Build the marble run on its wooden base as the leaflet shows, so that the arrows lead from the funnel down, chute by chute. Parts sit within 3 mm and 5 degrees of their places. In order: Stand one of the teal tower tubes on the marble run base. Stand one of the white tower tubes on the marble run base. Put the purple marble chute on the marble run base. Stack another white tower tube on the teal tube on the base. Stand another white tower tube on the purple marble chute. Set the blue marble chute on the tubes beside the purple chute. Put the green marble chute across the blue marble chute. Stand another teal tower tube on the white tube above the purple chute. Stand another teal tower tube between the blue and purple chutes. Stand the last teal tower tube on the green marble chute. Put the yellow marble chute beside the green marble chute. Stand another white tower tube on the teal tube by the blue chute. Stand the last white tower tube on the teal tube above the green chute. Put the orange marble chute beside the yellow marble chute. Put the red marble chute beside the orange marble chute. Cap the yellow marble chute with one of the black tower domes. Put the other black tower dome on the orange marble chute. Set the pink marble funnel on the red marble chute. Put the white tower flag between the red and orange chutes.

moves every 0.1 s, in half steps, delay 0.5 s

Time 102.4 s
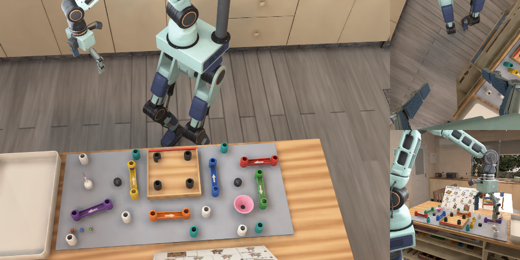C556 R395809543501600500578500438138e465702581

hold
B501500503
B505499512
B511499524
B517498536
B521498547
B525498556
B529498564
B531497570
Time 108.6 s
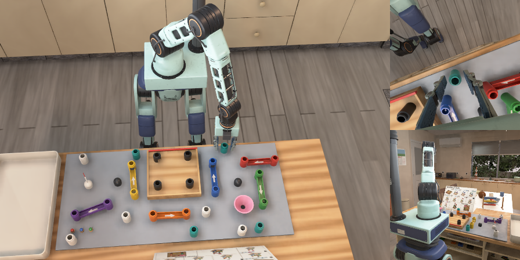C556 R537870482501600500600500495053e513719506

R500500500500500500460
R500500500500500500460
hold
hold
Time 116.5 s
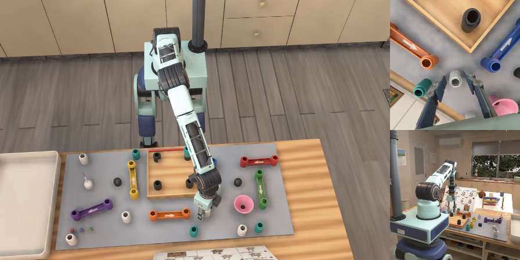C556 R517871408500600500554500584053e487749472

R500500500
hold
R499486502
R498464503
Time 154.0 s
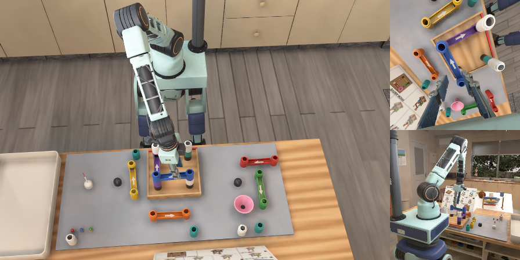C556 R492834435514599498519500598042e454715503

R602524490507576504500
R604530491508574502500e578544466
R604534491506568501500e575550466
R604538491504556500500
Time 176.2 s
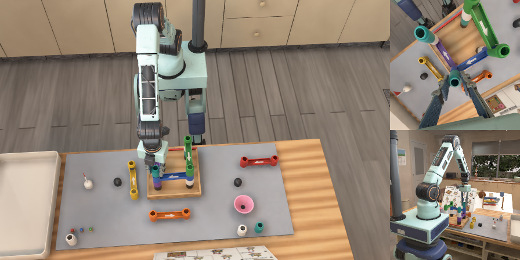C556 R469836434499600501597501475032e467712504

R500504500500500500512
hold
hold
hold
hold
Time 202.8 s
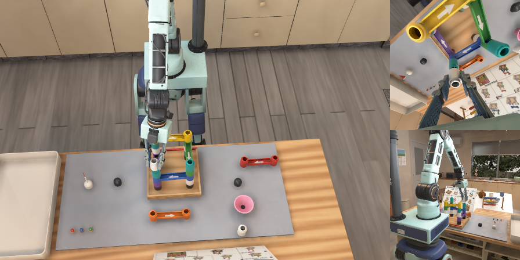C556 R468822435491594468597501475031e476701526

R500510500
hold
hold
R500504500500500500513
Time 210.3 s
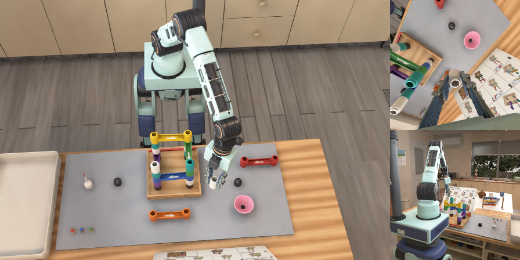C556 R521820418490598485581499442031e498715503

R476516520502508501500
R490520508
R496512502
hold
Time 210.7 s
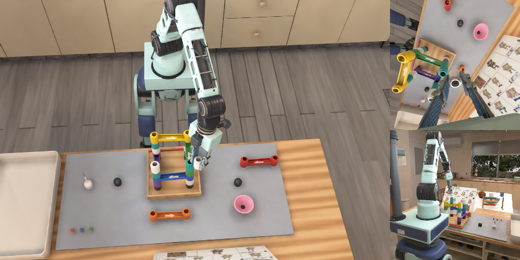C556 R507810431488598488568500427031e491706517

R500500500
hold
hold
R500510500
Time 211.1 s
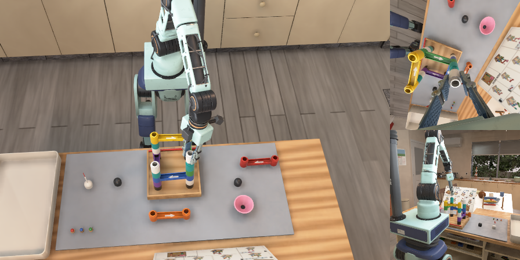C556 R501811437486599489564500423031e489704520

R500520500
R500524500
R500520500
R500514500
R499510502
hold
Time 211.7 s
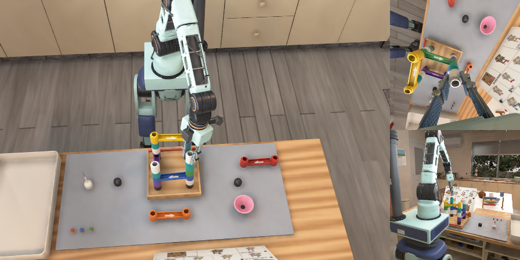C556 R501813437486598489564500423031e490704520

hold
R500504500502500501513
hold
hold
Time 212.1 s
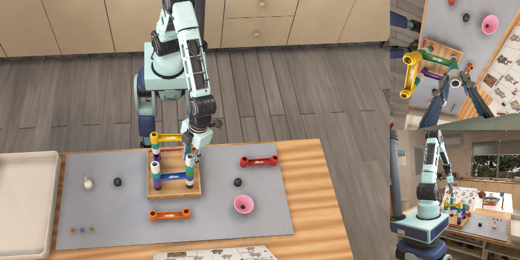C556 R501817437486598489564501423031e490705518

hold
hold
hold
hold
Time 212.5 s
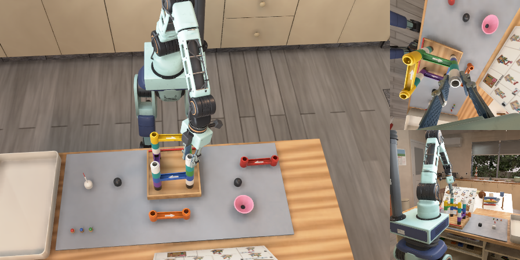C556 R501817437486598489564500423031e490705518

hold
R500470500
R499440497500500500497
R491424485498506499500
R479434466500514500500
R465484443502520501500
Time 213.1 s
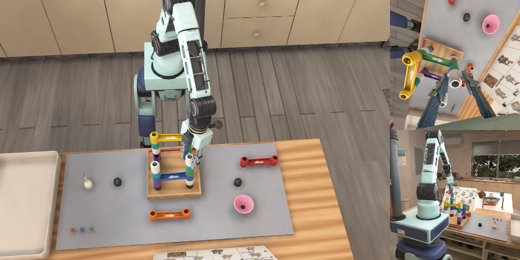C556 R501818437486598490564501423044e491705517

R455538428502524501500
R455572425500528500500
R461584434498528499500e503550419
R465592443497530501500e501554423
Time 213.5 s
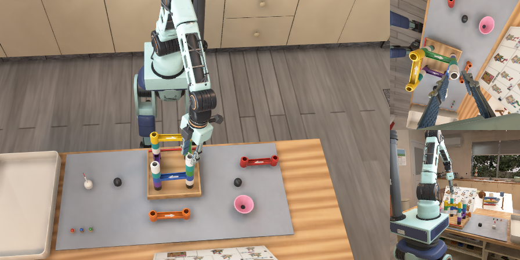C556 R500807436486598489562500422041e489704521

R469596448497530501500e505560428
R473602455499528502500
R476604462497528501500
R481602470498526499500
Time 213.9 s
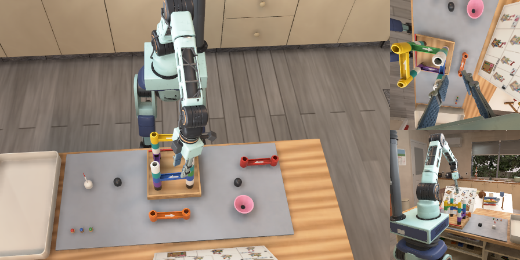C556 R492811421485599493548501412041e491710507

R486596477498522499500
R492582486497518501500
R497564493497512501500
R499546497498508499500
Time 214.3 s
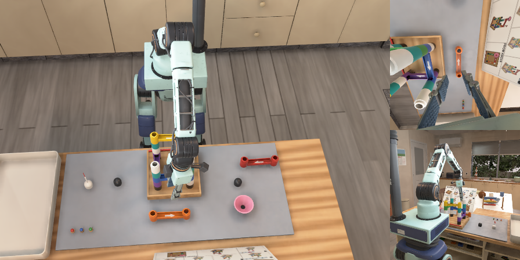C556 R485831410483598497527502404041e492724491

R499534497
R500518500
R502506501
hold
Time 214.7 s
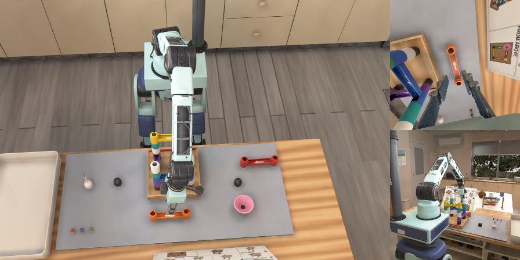C556 R482852405482598500510502401041e493737480

hold
hold
R500528500
R500556500
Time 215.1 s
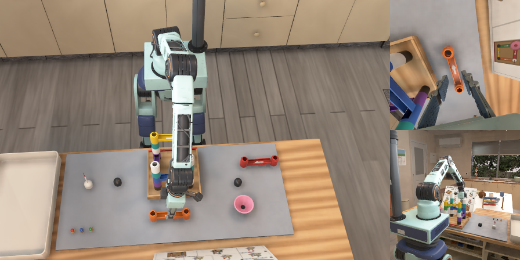C556 R482859405483599500507501400041e493742478

R500562500
R501548498
R500526500
hold
hold
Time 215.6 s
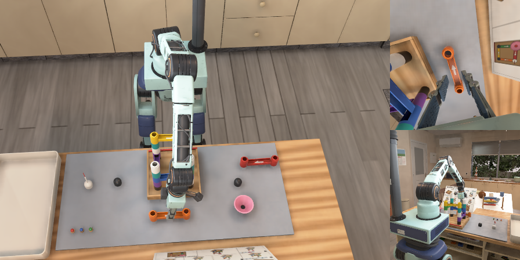C556 R482861405483599500507501400041e493743477

hold
hold
R500500500500500500460
hold
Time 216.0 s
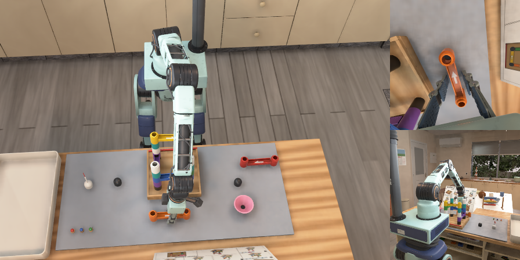C556 R482872404483599500507501400041e494749474

hold
hold
hold
hold
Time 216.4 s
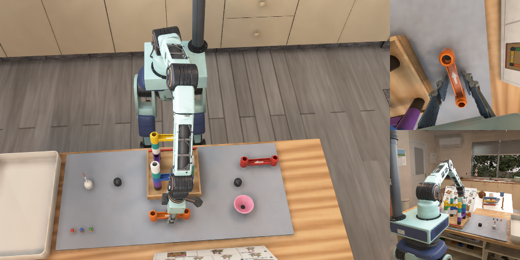C556 R482872404483599500507501400041e494749474

R500494500500498500500
R500470500500490500500
R499442502500478500500
R498416503500458500500
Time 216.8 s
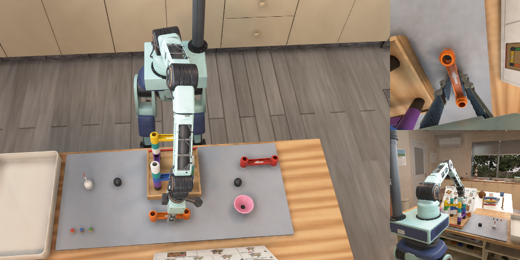C556 R482872404483599500507501400023e494749474

R498402508502438501500
R499398513502428501500
R500400519500424500500
R498404527501424498500
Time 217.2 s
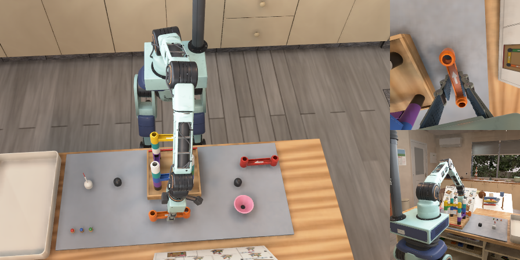C556 R482868404483599498512501401023e494747475

R498408534503424499500
R502414543502422501500
R504416551502422501500
R502418565503424499500
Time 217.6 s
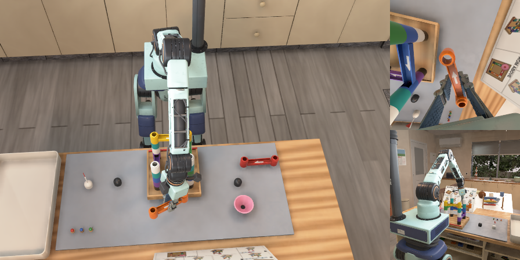C556 R482847407485598490556500417023e489731484

R499424577503432499500
R495436588503452499500
R487450593503476499500
R471468593
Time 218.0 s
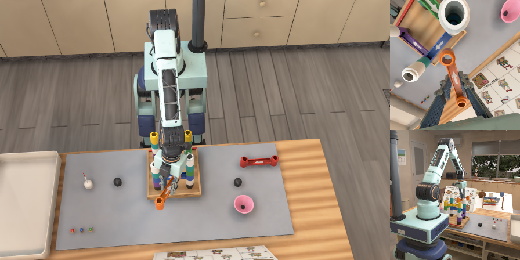C556 R482827415493598484593500462023e479715499

R457484586503498499500
R451502564
R453514542
R462522524
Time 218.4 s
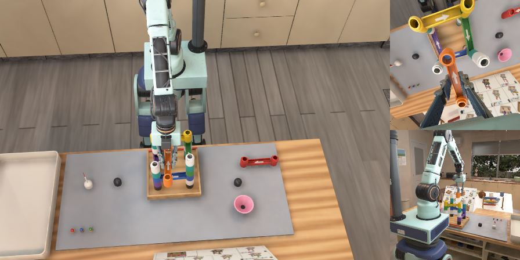C556 R481812432500598482600500505023e473703519

R474522512502502501500
R487514506
R496506502
hold
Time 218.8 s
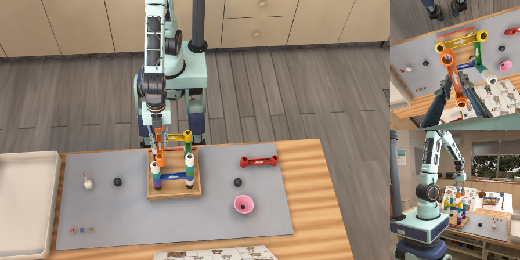C556 R472809449501598483600500507023e474698537

hold
hold
R500512500
R500522500500498500500
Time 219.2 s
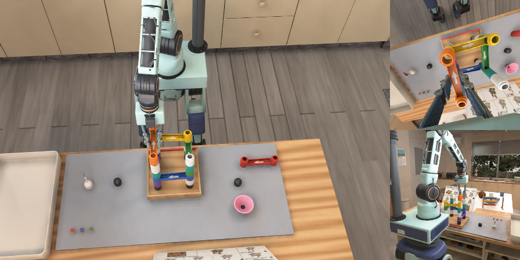C556 R467813451501599483600500507023e473698537

R500524500
R502520501
R502516501
R500512500
hold
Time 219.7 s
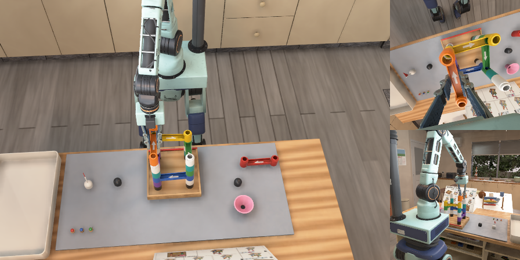C556 R467815451501599484600500507023e473698536

hold
hold
R499504502500502500510
hold
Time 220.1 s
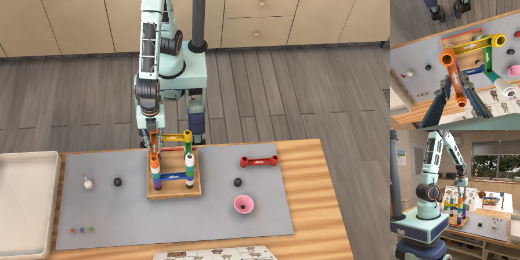C556 R467819451501599483600500507023e472699534

R500502500500500500500
hold
hold
hold
R500472500500500500509
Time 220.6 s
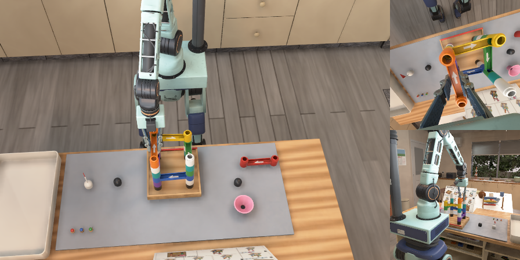C556 R467819451501599483600500507025e472699534

R506448501
R535448505
R567468506
R592492507
R600516512
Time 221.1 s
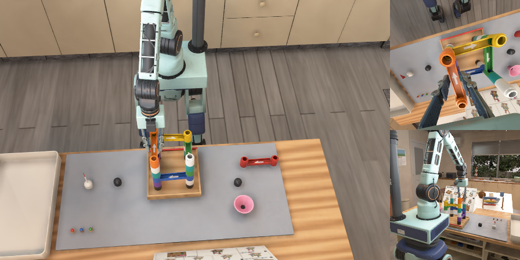C556 R467819451501599483600500507033e472699534

R603528512
R601534511501498498500
R599538511501488498500
R599540511501476498500
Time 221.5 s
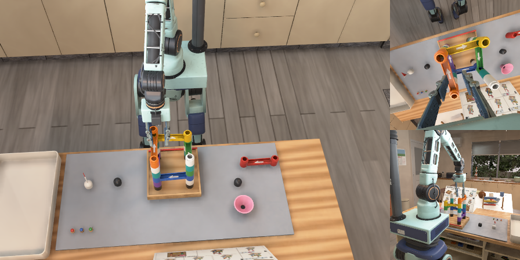C556 R475810452501599483600500507042e475697540

R600542512503462499500
R599542511506452499500e507516439
R596546512507444500500
R594546511506440501500
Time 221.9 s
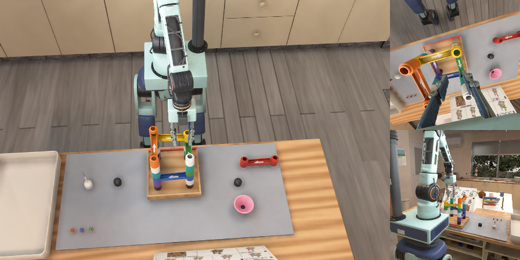C556 R496815455500599484600501507042e478698537

R596548512506436501500
R594548511505436503500
R593550510505436503500
R594552511504436505500
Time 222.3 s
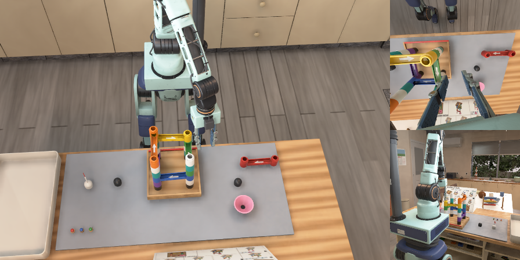C556 R518824458504599487594501533042e480700527

R591552512502438504500
R591554512502440504500
R585554510500446504500
R576554509500452504500
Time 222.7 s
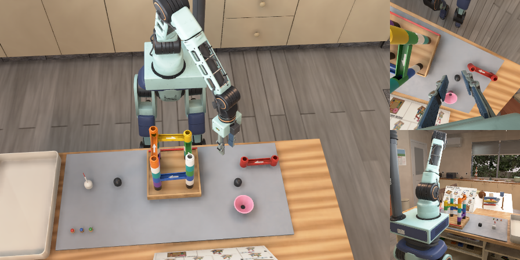C556 R538834460506600495569500572042e486708511

R560546509499462502500
R545538504500474500500
R531532503500484500500
R520526503498490499500
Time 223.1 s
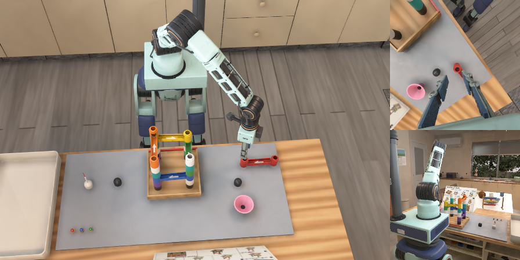C556 R558846463503600500528499596042e497720496

R509514501498496499500
R502504501
hold
hold
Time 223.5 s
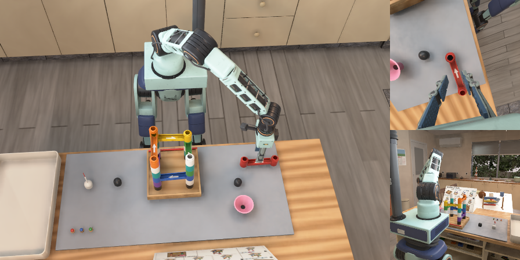C556 R572856465500600501499499600042e508732490

hold
R496528500
R494556501
R496562502
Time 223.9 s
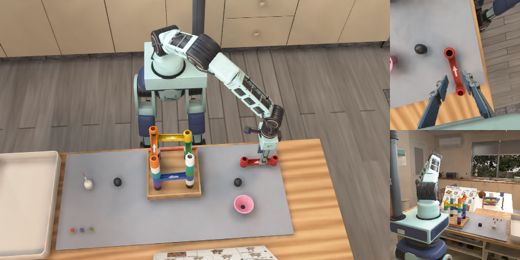C556 R575860465500600501494499600042e511735489

R499550502
R499528502
hold
hold
hold
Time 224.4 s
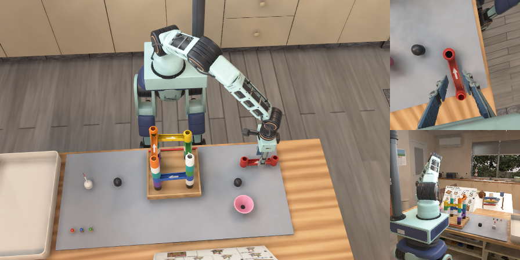C556 R574866465500600501495499600042e512738487

hold
R500500500500500500460
R500500500500500500460
R500500500500500500460
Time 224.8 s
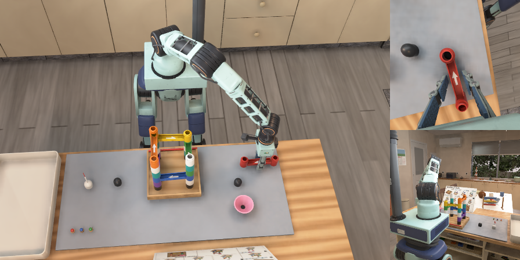C556 R574873465500600501494499600042e515741486

R500500500500500500465
hold
hold
R500496500
R497474498
